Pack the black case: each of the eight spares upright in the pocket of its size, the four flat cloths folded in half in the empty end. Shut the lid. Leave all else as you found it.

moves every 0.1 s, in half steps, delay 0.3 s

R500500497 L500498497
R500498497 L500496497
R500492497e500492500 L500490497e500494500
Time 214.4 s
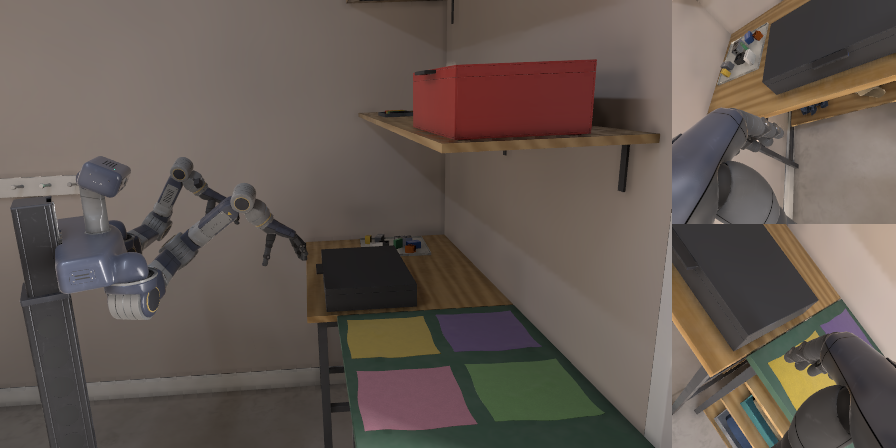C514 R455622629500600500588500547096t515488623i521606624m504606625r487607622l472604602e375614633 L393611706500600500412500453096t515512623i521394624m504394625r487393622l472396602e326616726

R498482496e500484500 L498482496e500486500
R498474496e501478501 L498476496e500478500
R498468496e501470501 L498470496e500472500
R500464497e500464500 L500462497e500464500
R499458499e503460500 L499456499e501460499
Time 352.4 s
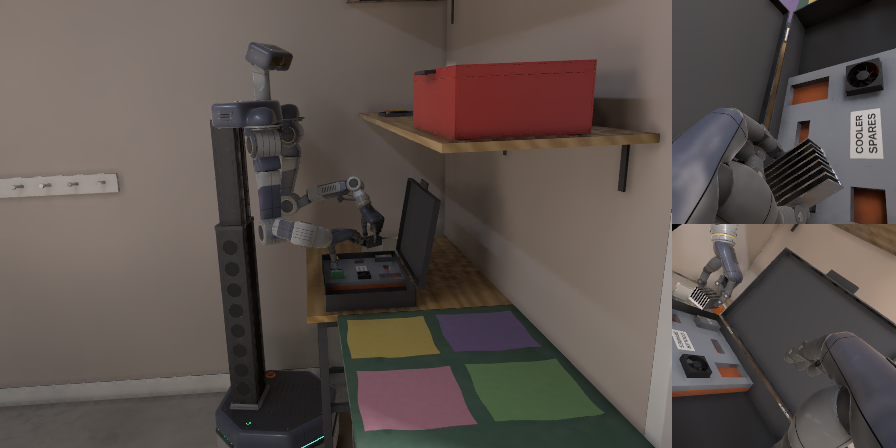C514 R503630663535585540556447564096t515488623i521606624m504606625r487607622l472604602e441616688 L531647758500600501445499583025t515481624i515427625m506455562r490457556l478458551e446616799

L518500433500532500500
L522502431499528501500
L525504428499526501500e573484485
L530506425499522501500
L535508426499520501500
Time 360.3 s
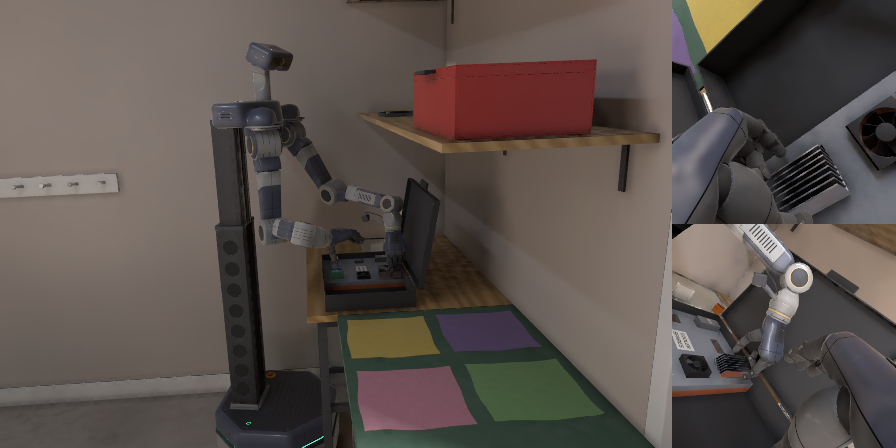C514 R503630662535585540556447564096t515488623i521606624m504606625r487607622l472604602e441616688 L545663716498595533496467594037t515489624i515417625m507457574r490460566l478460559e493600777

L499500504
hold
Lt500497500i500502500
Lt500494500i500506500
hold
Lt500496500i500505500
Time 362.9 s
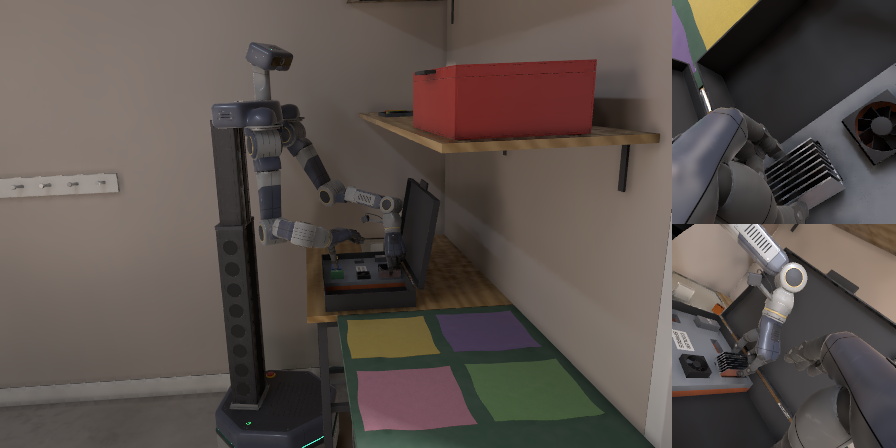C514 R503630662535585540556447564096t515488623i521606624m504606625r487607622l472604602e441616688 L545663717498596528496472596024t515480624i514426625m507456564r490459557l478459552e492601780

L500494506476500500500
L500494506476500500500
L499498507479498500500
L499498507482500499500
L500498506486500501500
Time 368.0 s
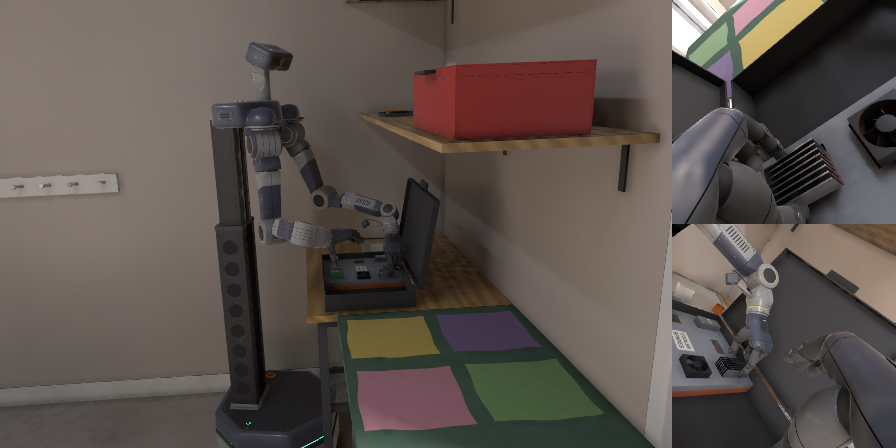C514 R503630663535585540556447564096t515488623i521606624m504606625r487607622l472604602e441616688 L546667718498600493494507600026t515481624i515425626m507455562r490457556l478458551e484608787

Lt500510500i500491500m500501506r500502504l500501503
Lt500511500i500493500m500500507r500501503l501503504
Lt500509500m500500506r500502506l500501504
Lt500506500m500500506l500501502
Lr500500504l500500502
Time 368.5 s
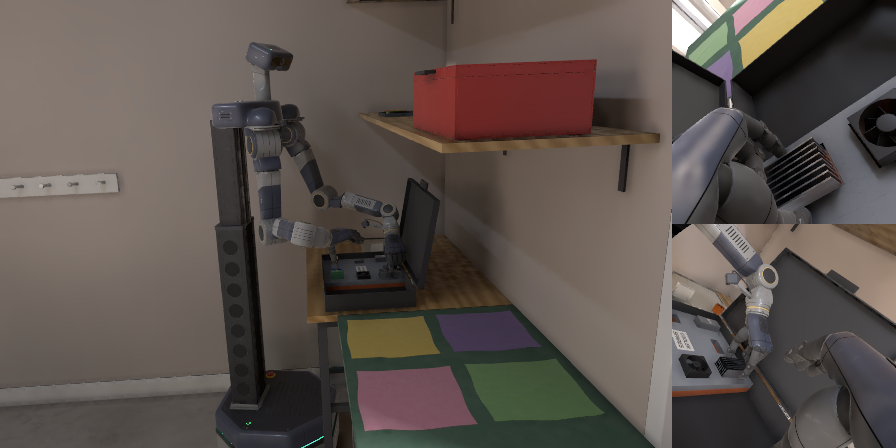C514 R503630662535585540556447564096t515488623i521606624m504606625r487607622l472604602e441616688 L546667718498600493494507600037t515488624i515417626m507456566r490458558l478459552e484608787

Lm500501504r500500502
Lt499500500r500500502l501500502
Lt500499500r500500502
Lt500498500l500500502
L497494503t500497500r500500501l500500502
L497476503500500500500t499496500
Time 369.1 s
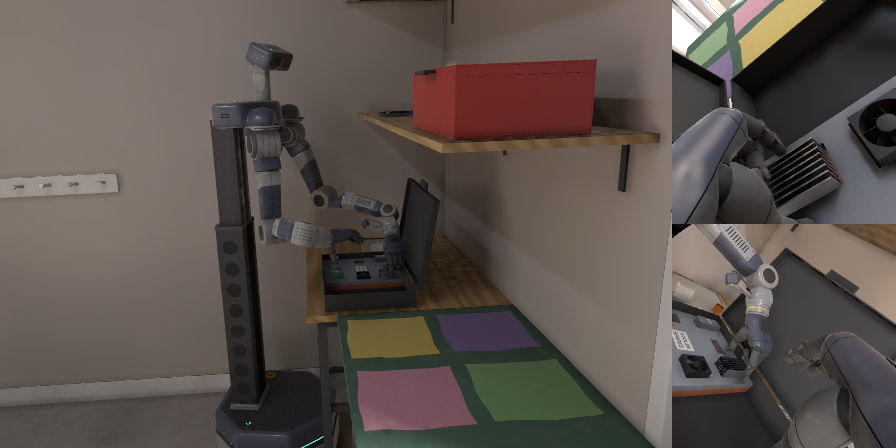C514 R503630662535585540556447564096t515488623i521606624m504606625r487607622l472604602e441616688 L546667718498600493494507600044t515496624i515415626m507457574r490459564l478461557e484608787

L499456501t500497500
L499440501500496500500
L496438504500492500500
L495450512503482500500
L491466522504472501500
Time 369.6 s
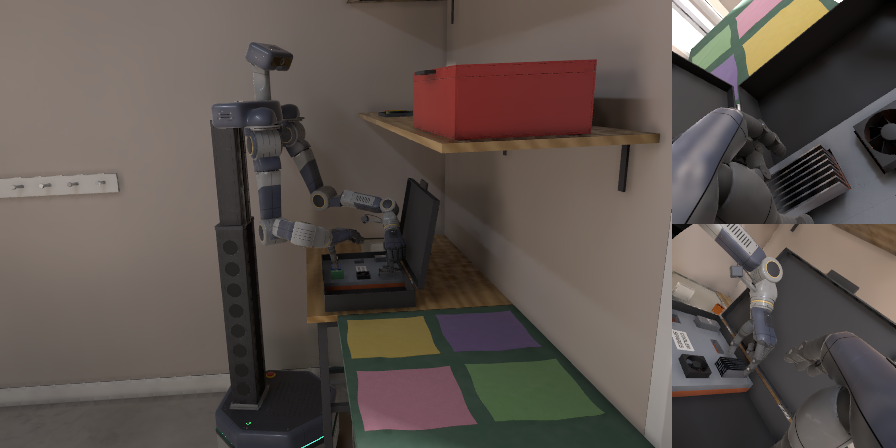C514 R503630662535585540556447564096t515488623i521606624m504606625r487607622l472604602e441616688 L546661718498600493494507600041t515492624i515415626m507457574r490459566l478461559e483608788

L486476533503468500500
L485478543503468500500
L484482553503468500500
L483484560504468501500
L482488565504470501500
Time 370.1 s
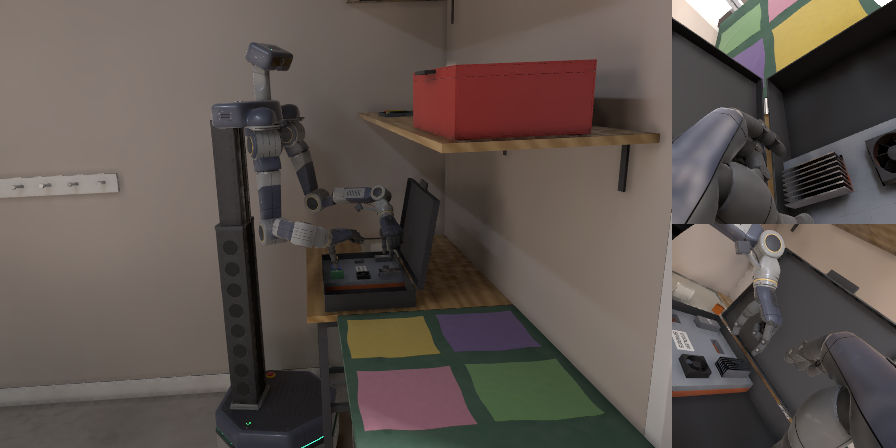C514 R503630662535585540556447564096t515488623i521606624m504606625r487607622l472604602e441616688 L544650723500600495472504596040t515491624i515415626m507457574r490459566l478461559e476611791

L483490566504470501500
L485494564503468500500
L489496563504468498500
L492498560503470500500
L496498558501470501500
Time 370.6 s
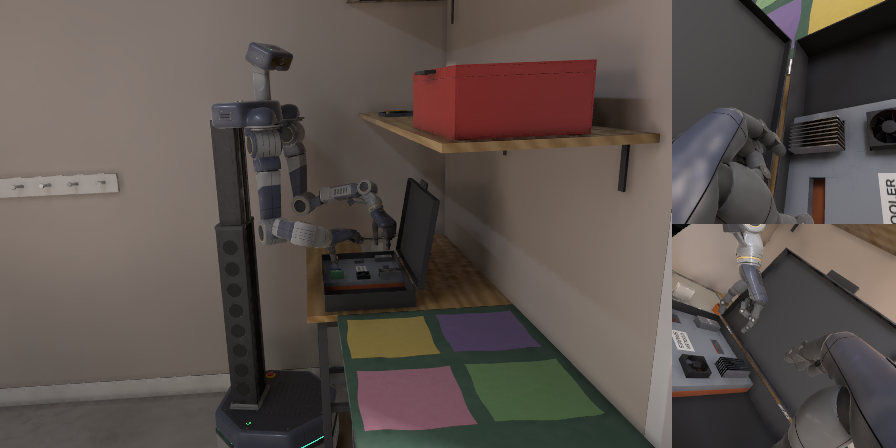C514 R503630663535585540556447564096t515488623i521606624m504606625r487607622l472604602e441616688 L540646740500600498445501583040t515491624i515415626m507457574r490459566l478461559e462615796

L497498560501468501500
L497498562500468500500
L498500565500468500500
L499500567501468499500
L499500567501468499500
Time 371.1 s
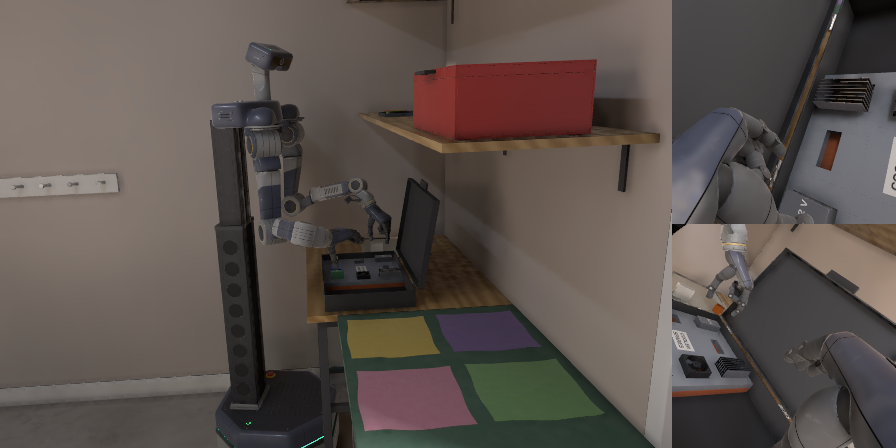C514 R503630663535585540556447564096t515488623i521606624m504606625r487607622l472604602e441616688 L539646756500600500423500563040t515491624i515415626m507457574r490459566l478461559e451616799

L499500567500468500500
L500500565501470501500
L502498564501470501500
L503500562500468500500
L503498559500468500500
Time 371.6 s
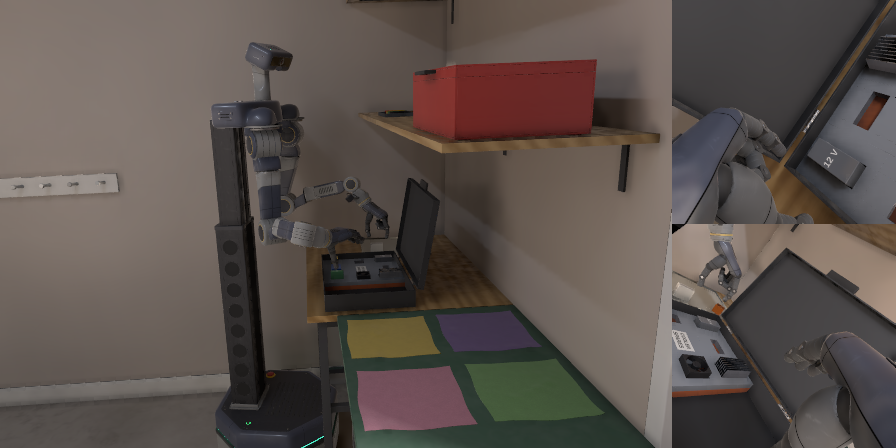C514 R503630663535585540556447564096t515488623i521606624m504606625r487607622l472604602e441616688 L539646774500600500407500537040t515491624i515415626m507457574r490459566l478461559e442615799

L506498556500468500500
L507500555501468499500
L513502555501468499500
L517504556500468500500
L524504557500468500500
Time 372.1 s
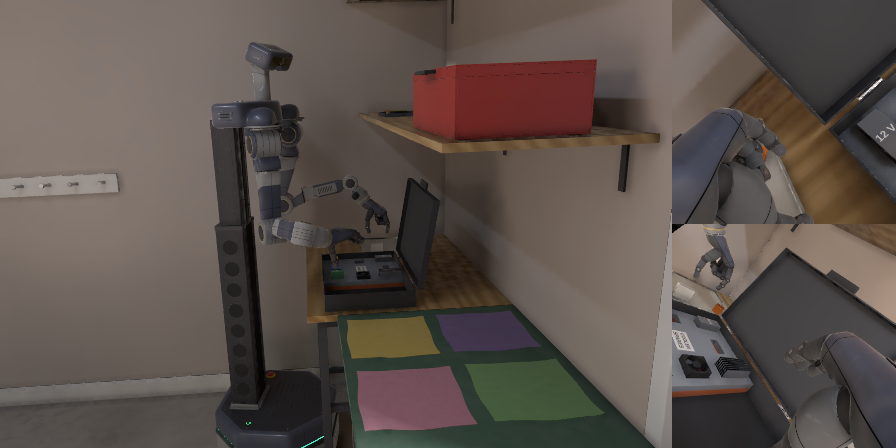C514 R503630663535585540556447564096t515488623i521606624m504606625r487607622l472604602e441616688 L540646791500600500400500508040t515491624i515415626m507457574r490459566l478461559e440615799

L528506555500468500500
L532508554500470500500
L535510551500470500500
L539510543501468499500
L541510532501468499500
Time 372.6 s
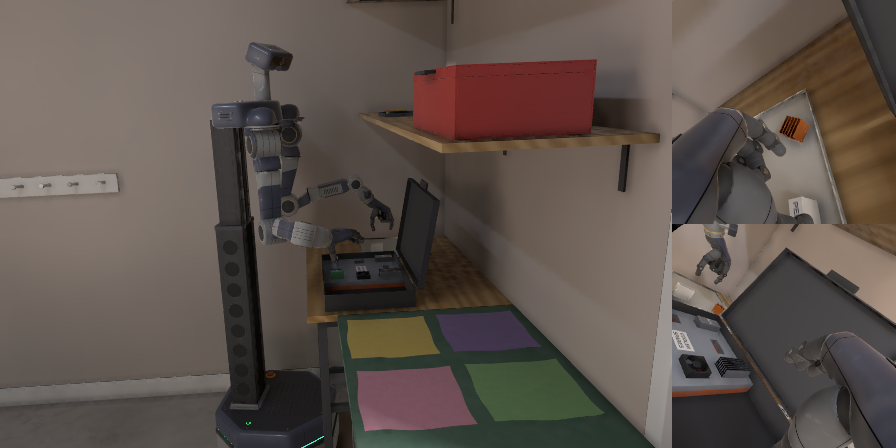C514 R503630663535585540556447564096t515488623i521606624m504606625r487607622l472604602e441616688 L547648806500600500403500477040t515491624i515415626m507457574r490459566l478461559e445616798

L542510522501468499500
L546512512500468500500
L551516503500468500500
L555518499500468500500
L558522496501468499500
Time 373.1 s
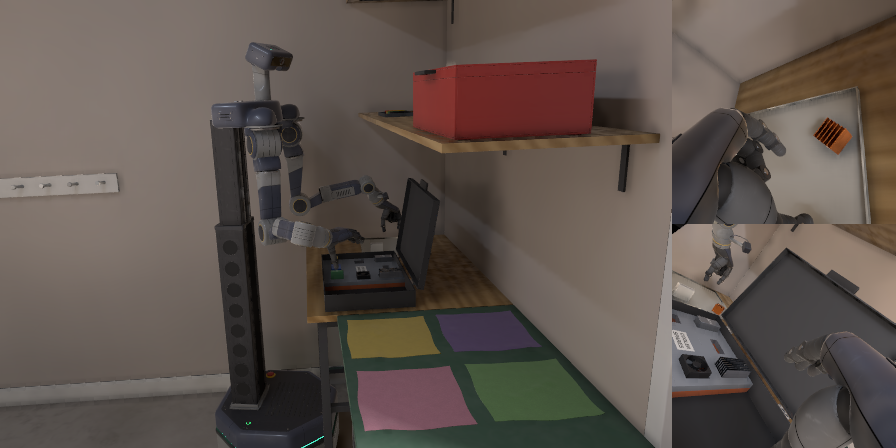C514 R503630663535585540556447564096t515488623i521606624m504606625r487607622l472604602e441616688 L559651815500600500414500449040t515491624i515415626m507457574r490459566l478461559e457616798

L556526494501470499500
L545530492500478500500
L532532494500486500500
L520532496501492499500
L511524497
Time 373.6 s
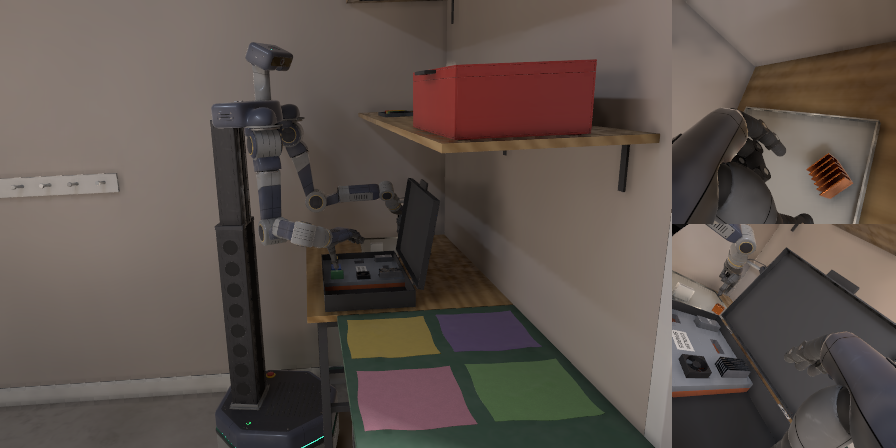C514 R503630663535585540556447564096t515488623i521606624m504606625r487607622l472604602e441616688 L574657814500600500432500427040t515491624i515415626m507457574r490459566l478461559e475612796

L504512498499498499500
hold
hold
L497504500t500499500i500501500
L497514500t500496500i500504500
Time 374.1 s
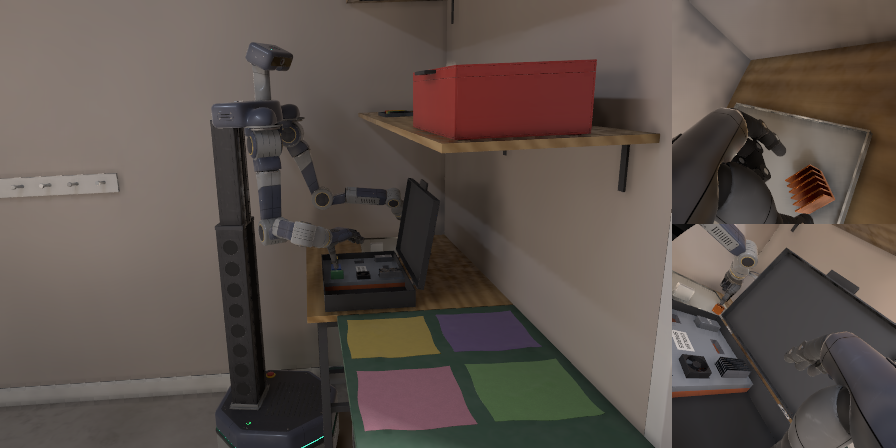C514 R503630663535585540556447564096t515488623i521606624m504606625r487607622l472604602e441616688 L579664813500600500436500423040t515491624i515415626m507457574r490459566l478461559e482609795

L497522500
L499526501t500496500i500504500
L499524501t500497500i500503500
L497522500t500491499i500509499m500500498r500500498l501500499
L497516500t500498500i500503500m500499500r499500500l501500500
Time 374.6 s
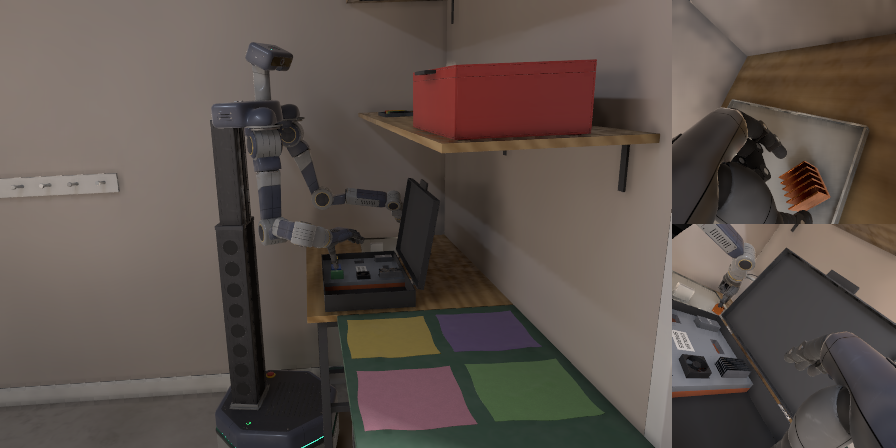C514 R503630663535585540556447564096t515488623i521606624m504606625r487607622l472604602e441616688 L578667813500600500436500423035t515488624i515419626m507457574r490459566l478461559e482609795

L499510501t500501500i500499500l500500501
L499504501r500500501
hold
hold
L497500500t500495500i500504500
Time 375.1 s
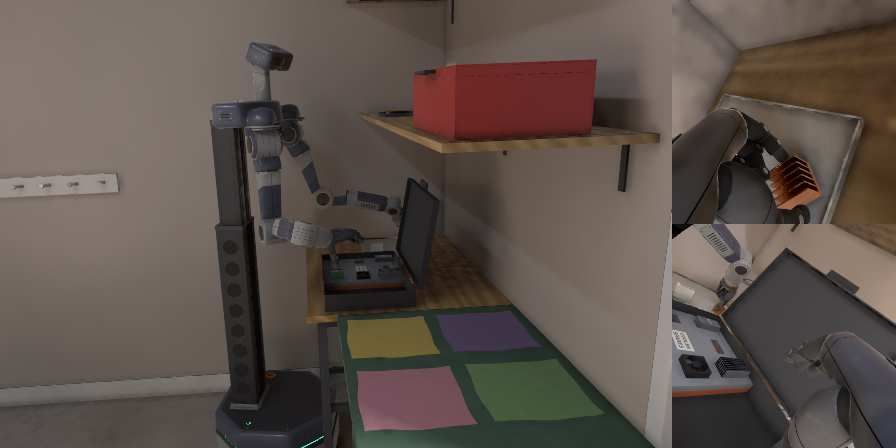C514 R503630663535585540556447564096t515488623i521606624m504606625r487607622l472604602e441616688 L579672813500600500436500423030t515485624i515423625m507456574r490459566l479461559e483609795

Lt500494500i500505500
Li500505500
Lt500496500i500505500
Lt500496500i500505500
Li500505500
Lt500496500i500505500
Lt500497499i500504499
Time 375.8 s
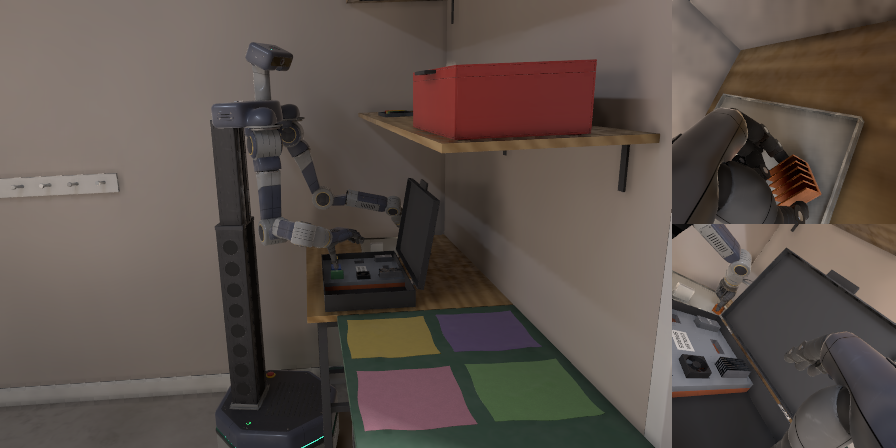C514 R503630663535585540556447564096t515488623i521606624m504606625r487607622l472604602e441616688 L578672813500600500436500423024t515480624i515427626m507456574r490459566l478461560e483609795

Lt501491498i501509498m500500498r500500498l501500498
Lt501484496i502515495m500500497r500500497
Lt501483496i502516495m500500497l501500497
Lt501483496i502517495m500500497r500500497l501500497
Li502516496m500500497r500500497
Lm500500497l500500498
Lm500500497r500500497l500500498
L499496501
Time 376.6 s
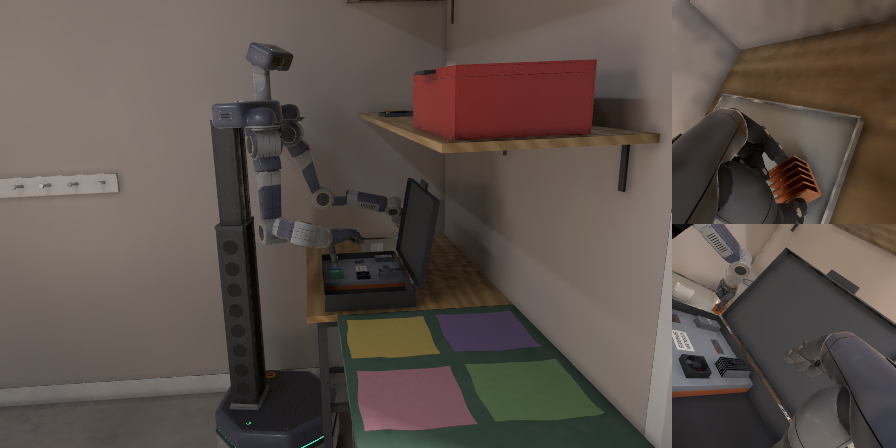C514 R503630663535585540556447564096t515488623i521606624m504606625r487607622l472604602e441616688 L578673813500600500436500423018t515477624i515432625m507456571r490460563l479461557e483609795

L499490501m500500497r500499497l500499498
L497484500
L497478500m500500497l500499498
L497472500t502483496m500500497r499499498
L500470500
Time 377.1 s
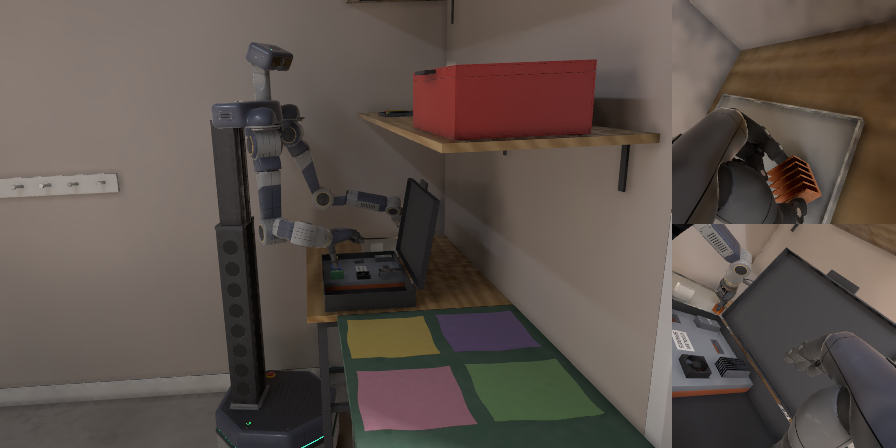C514 R503630663535585540556447564096t515488623i521606624m504606625r487607622l472604602e441616688 L578672813500600500436500423018t515477624i516432625m507456567r491460559l479460554e482609795

L500470500
L499472501m500499500r500498499l500499499
L497476500
L497482500
L497488500
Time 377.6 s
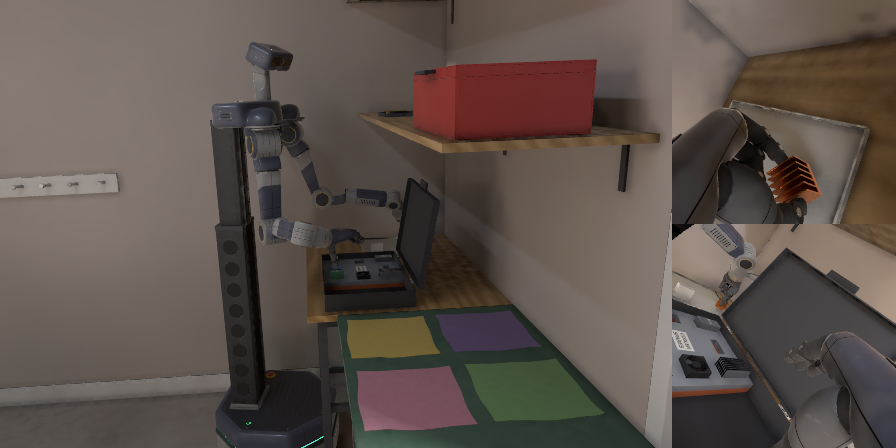C514 R503630663535585540556447564096t515488623i521606624m504606625r487607622l472604602e441616688 L579665813500600500436500423018t515477624i516432625m507456563r490458556l479459552e482609795

L499494501
hold
hold
L483488506500508500500
L468478511500516500500
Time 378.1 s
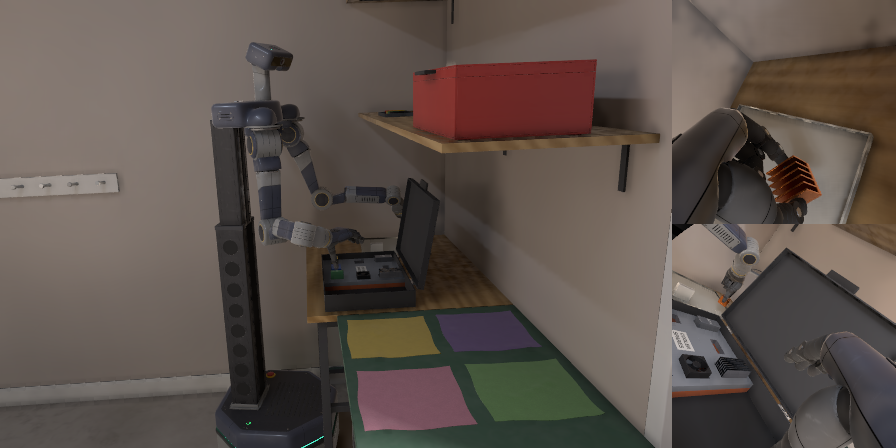C514 R503630663535585540556447564096t515488623i521606624m504606625r487607622l472604602e441616688 L578661813500600500436500423019t515477624i516432625m507455563r490457556l478458551e482609795

L453470514500524500500
L442466510500530500500
L438468506500532500500
L439472499500532500500
L439478493500530500500
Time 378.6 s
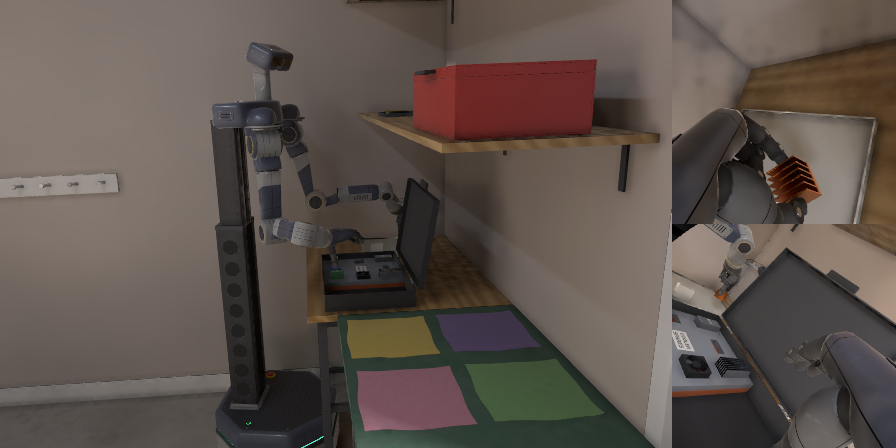C514 R503630663535585540556447564096t515488623i521606624m504606625r487607622l472604602e441616688 L571656815500600500426500433019t515477624i516432625m507455563r490457556l478458551e474612796

L437484486500528500500
L433488472501528501500
L433490458499528501500
L432490447499526501500
L435492441500526500500
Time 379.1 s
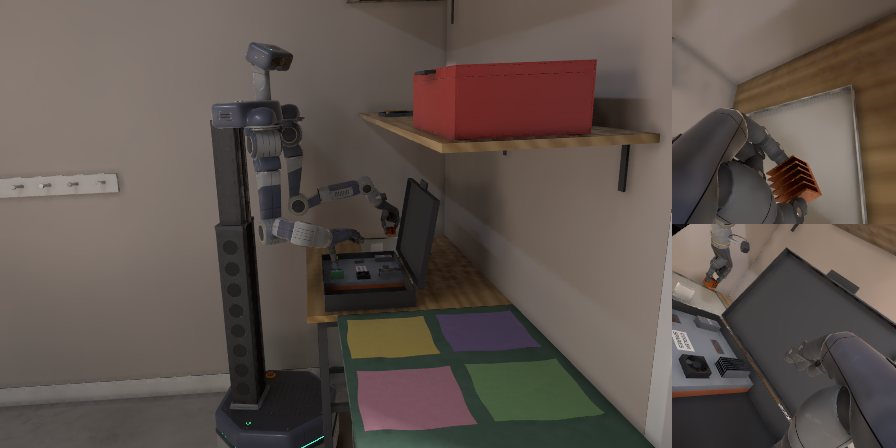C514 R503630663535585540556447564096t515488623i521606624m504606625r487607622l472604602e441616688 L554650813500600500410501456019t515477624i516432625m507455563r490457556l478458551e455616798

L440494438500526500500
L446498438499524501500
L451500434499520501500
L456500433500514500500
L458502427500510500500
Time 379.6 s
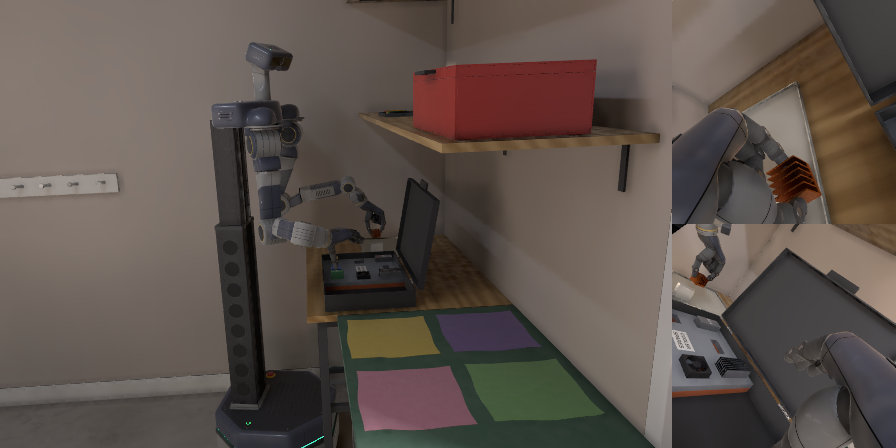C514 R503630663535585540556447564096t515488623i521606624m504606625r487607622l472604602e441616688 L537648797500600501402500480019t515477624i516432625m507455563r490457556l478458551e436614799

L461504424499510501500
L464506424499510501500
L467510427499510499500
L470514435499510499500
L472520445499508501500
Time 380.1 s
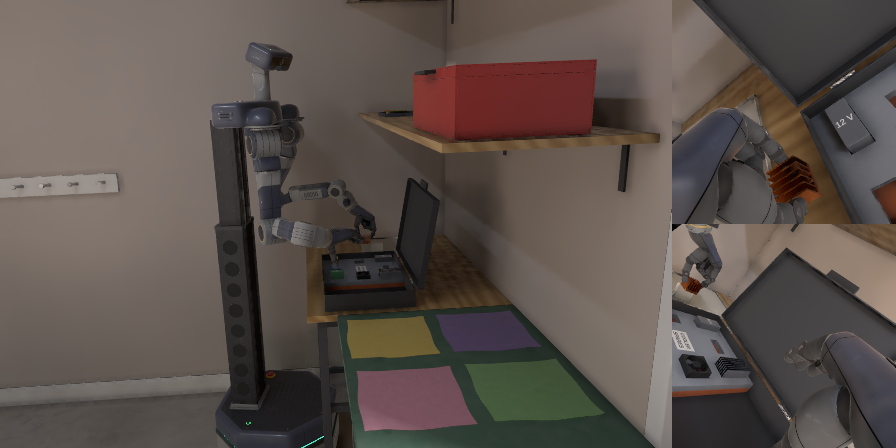C514 R503630663535585540556447564096t515488623i521606624m504606625r487607622l472604602e441616688 L526649777500600500400500493019t515477624i516432625m507455563r490457556l478458551e428612803

L478536461
L485546475
L491542489
L497530497
L499516501
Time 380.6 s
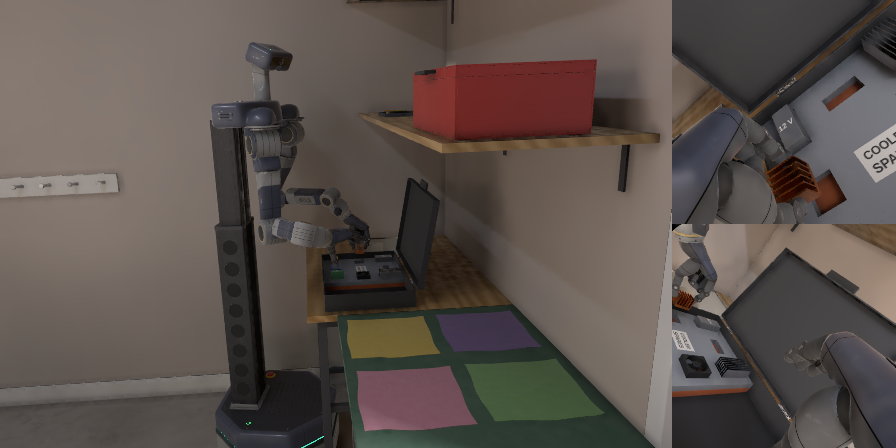C514 R503630663535585540556447564096t515488623i521606624m504606625r487607622l472604602e441616688 L519656762500600500400500499019t515477624i516432625m507455563r490457556l478458551e427612806

hold
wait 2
L499500501
L499506501499498499500
L497510500500496497500
L497508500
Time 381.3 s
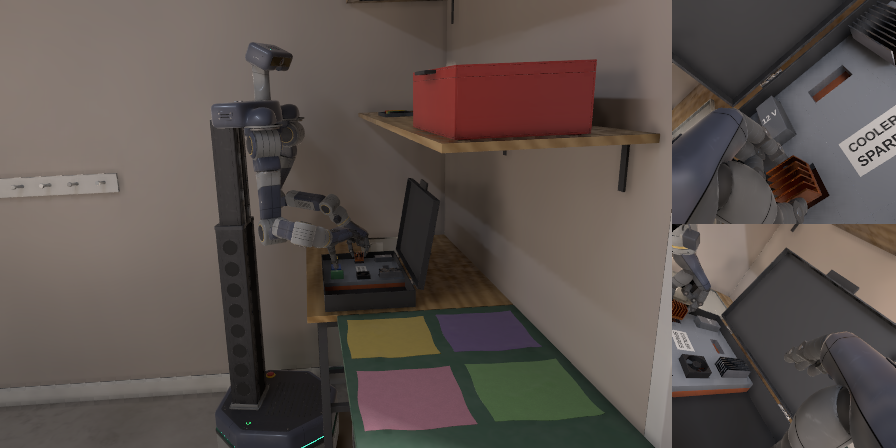C514 R503630663535585540556447564096t515488623i521606624m504606625r487607622l472604602e441616688 L518662761499600500400499499019t515477624i516432625m507455563r490457556l478458551e427611806

hold
L500502500
L499504501
L499506501
L499508501
